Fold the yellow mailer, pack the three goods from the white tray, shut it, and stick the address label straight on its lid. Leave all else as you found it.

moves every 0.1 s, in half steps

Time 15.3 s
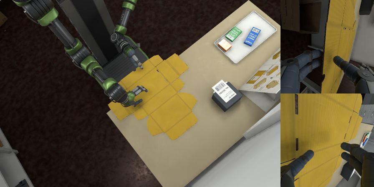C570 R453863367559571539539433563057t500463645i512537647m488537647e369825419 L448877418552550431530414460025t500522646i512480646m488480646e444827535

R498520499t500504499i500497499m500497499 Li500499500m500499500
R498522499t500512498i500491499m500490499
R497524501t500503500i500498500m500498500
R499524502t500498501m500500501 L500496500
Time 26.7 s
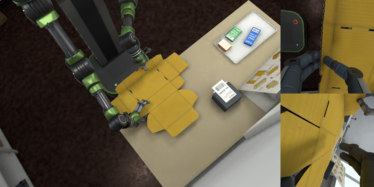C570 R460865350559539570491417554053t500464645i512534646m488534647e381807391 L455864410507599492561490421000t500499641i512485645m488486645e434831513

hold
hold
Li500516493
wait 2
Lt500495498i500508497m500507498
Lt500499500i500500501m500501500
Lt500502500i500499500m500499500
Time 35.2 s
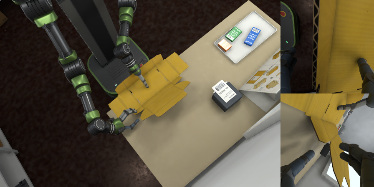C570 R443859335579530554488421561053t500464645i512534646m488534647e366815395 L447878399512598484560480423126t500575645i512426647m488426647e434830508

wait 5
R502500501
hold
R502500501
R502500501
hold
hold
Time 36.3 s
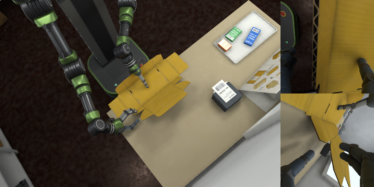C570 R443859335579530554488421561053t500464645i512534646m488534647e366814395 L447878399512598484560480423126t500575645i512426647m488426647e434830508

R500500507482512502500t500492500i500509500m500509500
R497502515463524505500t500484500i500518500m500517500 Lt500491504
R496502521448536506500t500476500i500525500m500524500
R495502523441542506500t500476500i500523500m500527500
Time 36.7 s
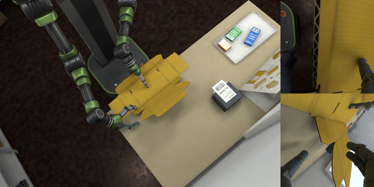C570 R443860337584543533501437578090t500446646i512553647m488553647e362822408 L447878400512598484560480423126t500576646i512426647m488426647e434831508

R495502523437544504500t500477500i500522500m500525499
R495504523434542502500m500517499
R493502522440534501500t500491500i500509500
R494500520449526497500t500496499i500505499
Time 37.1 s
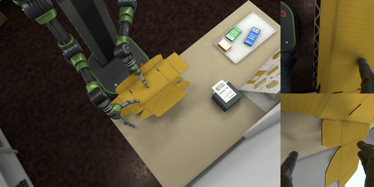C570 R442861340586550493523472593126t500426646i512572647m488574646e354829432 L447878400512598484560480423126t500576646i512426647m488426647e434830508

R496498514468514498500 Lt500490503
Ri500502500 Lt500489503
R500500500496502499500t500499500
hold
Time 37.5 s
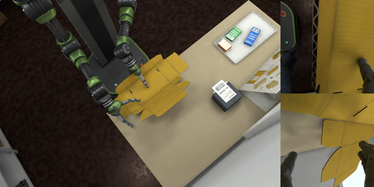C570 R441861341586548484527481594126t500425645i512575647m488574646e351830438 L447878399512598484560480423126t500575645i512426647m488426647e434830508

hold
hold
R497500498497500501500 Lt500490504
R492498490494502501500
R483496479488506504500
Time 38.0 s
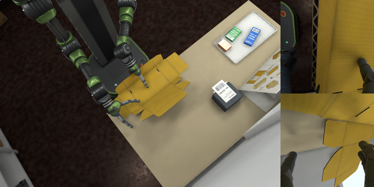C570 R441861339586548483528483594126t500425645i512574647m488574646e351830438 L447878399512598484560480423126t500575645i512426647m488426647e434830508

R473492468478508507500
R465488458470508509500
R458482451463510512500
R450474448457510515500
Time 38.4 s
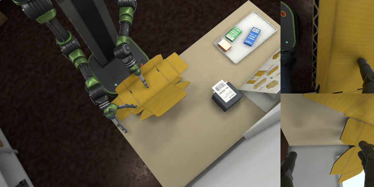C570 R434858331582549469534503594126t500425645i512574647m488574646e350830439 L447878400512598484560480423126t500575645i512426647m488426647e434830508

R446468448450508517500 Lt500490505
R447462450445504521500
R448460459442500526500
R452458468441494531500 Lt500489504
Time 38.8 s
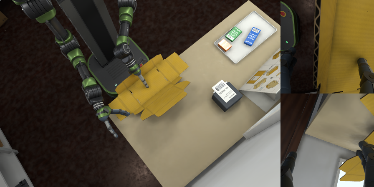C570 R424851322574546451532540586126t500425645i512574647m488574646e349830441 L447878400512598484560480423126t500575646i512426647m488426647e434830508

R464460479442488529500
R487458491447478522500
R520456506457464507500
R546462525473450497500
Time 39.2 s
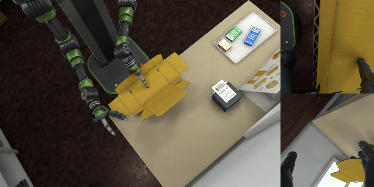C570 R423843321578538449514568572126t500425645i512574647m488574646e348831441 L447878400512598484560480423126t500575646i512426647m488426647e434830508

R557484545491440496500 Lt500490503
R554512564506436502500
R539536571519438510500
R521554576531442518500
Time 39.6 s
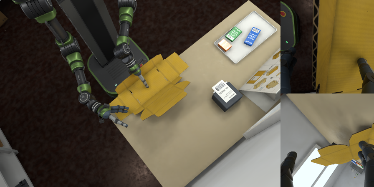C570 R433846333590541484484564575126t500425645i512574647m488574646e350830437 L447878399512598484560480423126t500575645i512426647m488426647e434830508

R501564575541448525500
R485568569546456528500
R473566563548466532500
R466560555547476531500
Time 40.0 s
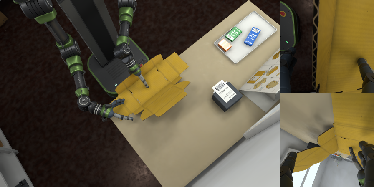C570 R430858346581555520455537581126t500425645i512574647m488574646e351830432 L447878399512598484560480423126t500575645i512426647m488426647e434830508

R465550546542482530500
R465540535536488526500
R472528525527492520500
R479518517519496515500
